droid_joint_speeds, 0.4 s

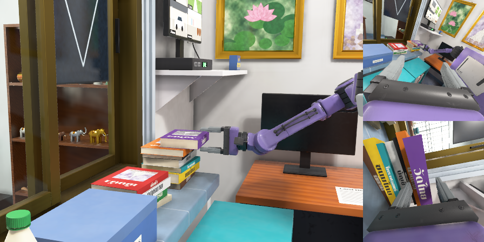R joints 94 135 55 105 -85 38 56, 288 -753 157, 76 -65 0, 0 0 100, 62. L joints 134 42 34 94 59 -86 106, 493 91 377, -21 -97 -7, -96 20 21, 94. Torso joints 787. Camera 963 394 410, -45 -88 -14, -89 45 1

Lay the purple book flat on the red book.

[-0.07, -0.09, 0.04, -0.05, 0.06, 0.04, 0.01, 0.34, 0.01, 0.00, 0.00, 0.00, 0.00, 0.00, 0.01, 0.00, -0.006]
